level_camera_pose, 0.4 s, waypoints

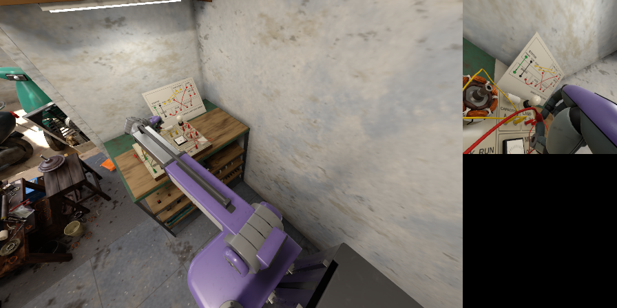R -434 625 733, 26 92 28, -10 -27 96, 0, tips 18 40 103, 19 61 104, 7 32 70, -8 28 64, -17 31 56. Base. Head -42 50. Camera 1673, 0 76 65, 100 0 0
R392656433526592528490473596000t500500500i500500500m500500500r500500500l500500500 B500500500 E500500

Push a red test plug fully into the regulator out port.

R388642435507596529532471590000t501512493i502489494r500500499l501500501
